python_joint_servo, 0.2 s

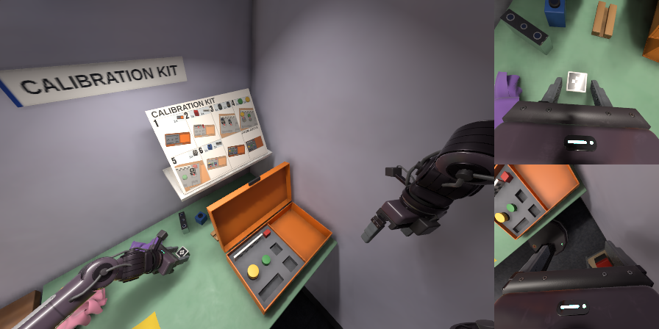R joints 23 125 -23 131 -71 26 122, 303 -412 323, 0 0 -100, 0 -100 0, 110. L joints 3 55 -31 103 -37 -20 48, 464 211 39, 44 -39 -81, -66 -75 0, 56. Torso joints 798. Base. Head -9 39. Camera 138 -13 740, 77 -12 -63, -15 -99 0
right.servo_j([0.399, 2.173, -0.399, 2.290, -1.236, 0.451, 2.127])
right.gripper.move(0.110)
left.servo_j([0.053, 0.956, -0.548, 1.796, -0.646, -0.345, 0.834])
left.gripper.move(0.056)
torso.move(0.798)
base.move(0.000, 0.000, 0.000)
head.move(-0.150, 0.680)

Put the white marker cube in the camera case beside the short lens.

left.servo_j([0.053, 0.957, -0.548, 1.798, -0.647, -0.346, 0.836])
left.gripper.move(0.016)
